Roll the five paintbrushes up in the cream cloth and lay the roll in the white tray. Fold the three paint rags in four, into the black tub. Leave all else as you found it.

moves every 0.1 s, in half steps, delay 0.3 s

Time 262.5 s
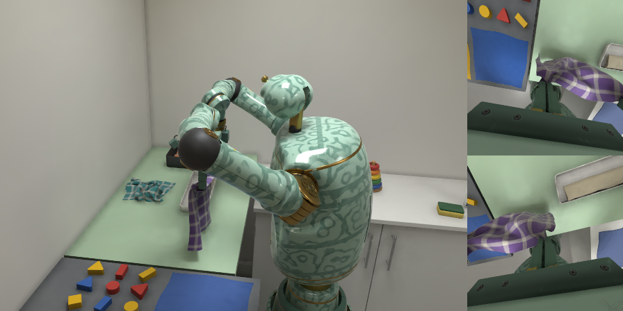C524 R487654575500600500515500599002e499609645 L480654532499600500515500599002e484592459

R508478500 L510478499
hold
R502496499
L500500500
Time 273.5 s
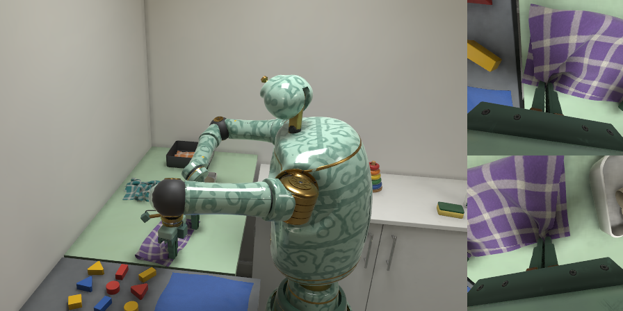C524 R470718572500600500530500595012e490646639 L457718529500600500529500596012e467627466

R505500509 L496500489
R506500511500500500510 L496500489500500500510
R504500511 L496500489
R504500511500500500509 L498500488500500500509
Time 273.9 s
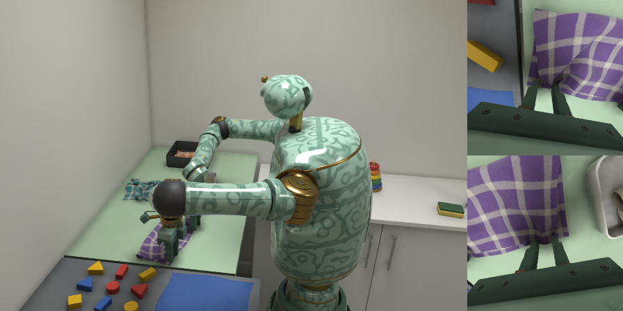C524 R471718573500600500530500595027e491646640 L456718528500600500529500596027e467627465

R504500511 L496498489
R503498510 L497498490
R502494508 L498494492
R504488505 L501488496
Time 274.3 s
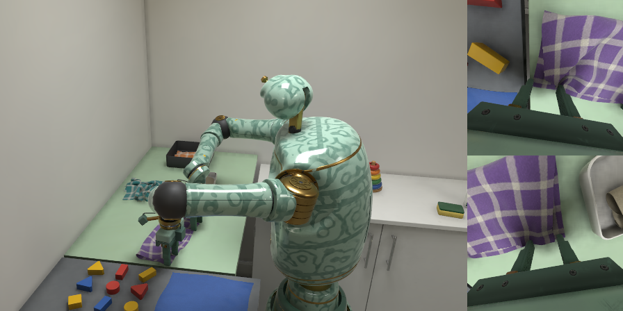C524 R471718575500600500530500595046e492646642 L455718525500600500529500596046e468627463

R503476501 L501478497
R500466500500500500503 L502468499
R498458501 L501458502
R500460500 L499458503
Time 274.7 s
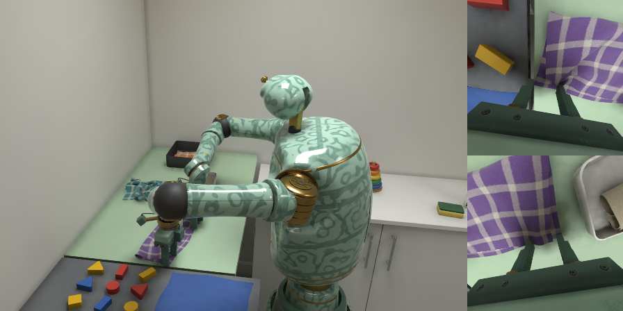C524 R472716577500600500530500595046e492644644 L455717524500600500529500596046e469625461

R500474500 L498474501
hold
hold
hold
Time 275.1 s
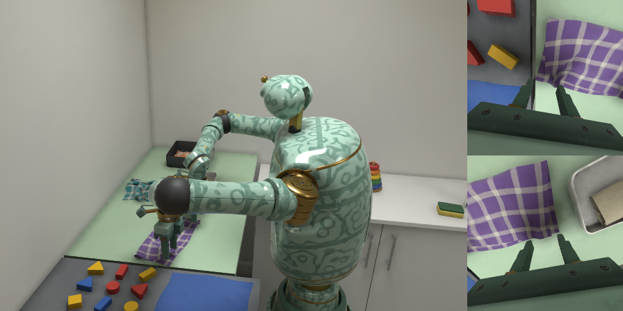C524 R472708577500600500530500595049e493640645 L455709524500600500530500596046e470621460

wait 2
R494498494 L502494493500502500500
R487498485 L502488487500504500500
R478496476500498500500 L502482479500504500500
R470496470 L504478472500506500500
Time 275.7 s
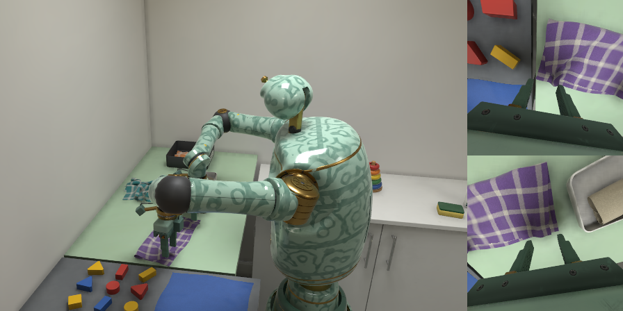C524 R471708577500600500530500595049e492640644 L454709524500600500529500596046e470621460

R460494460500496500500 L503472461500508500500
R454494454 L503468455500510500500e525476461
R451496450501498502500 L502466453500510500500e528472462
R451502452501498502500 L503464455498510501500e528478462
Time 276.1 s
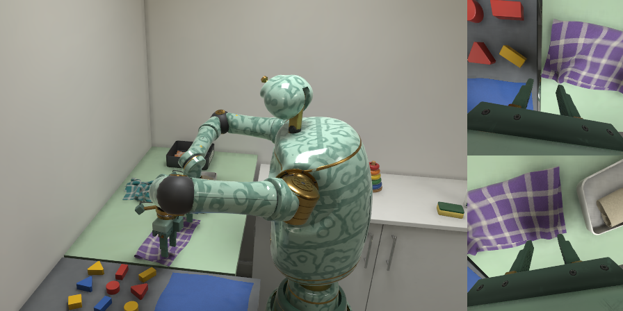C524 R467708573500600500529500596049e490640639 L455705520500600500532500595046e472619456

R452512454 L499466458498510501500e528484462
R458522459 L497470463500510500500e526484469
R470530472 L496476474e519488479
R483532485 L497482484
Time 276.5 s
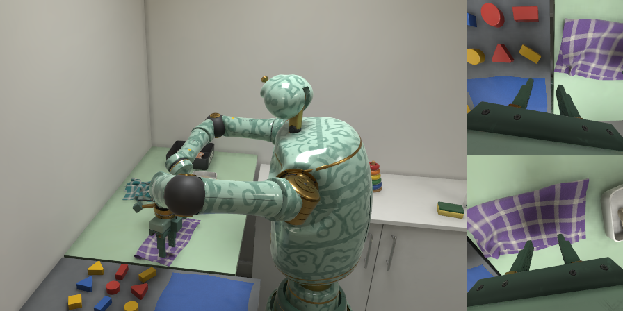C524 R457707563500600501527499596049e485639627 L455698510499600500539500592046e478614447

R494530494 L500492494
R499526496 L501496497
hold
R500504500
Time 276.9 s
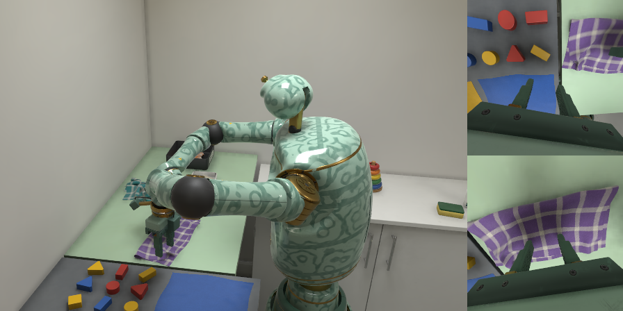C524 R450714556500600501527499596049e483644618 L454693504499600500543500590046e482612442

L500498500500502500500
hold
hold
hold
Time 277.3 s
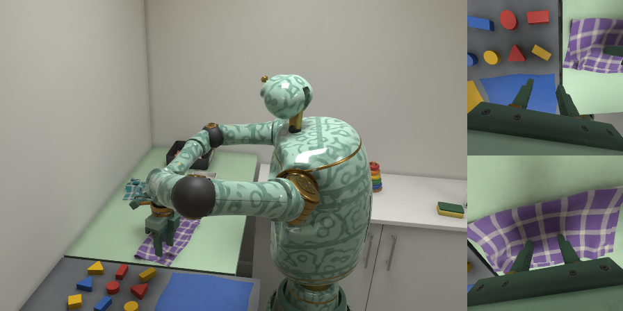C524 R449716556500600501527499596049e483645617 L454693504500600500543500590046e482611442

R502506499
R502512499
R502512499
R500508500
R501508502
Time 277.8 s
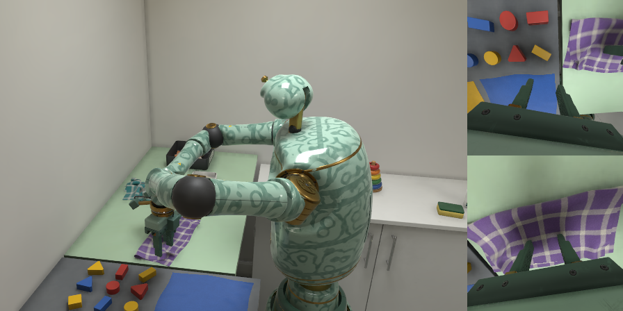C524 R449717556500600501527499596049e483646617 L454693504500600500544500590046e482611442

R501508502500500500500
hold
hold
hold
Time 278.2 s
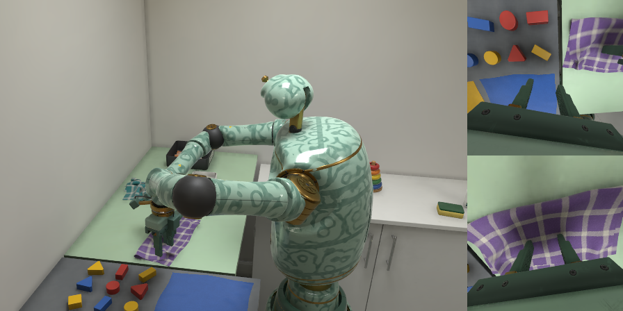C524 R450718556500600500527500596049e483647617 L454693504500600500544500590046e482611442

R501506502
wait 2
R500506500500500500496
hold
R501508502
hold
R501506502502500499494
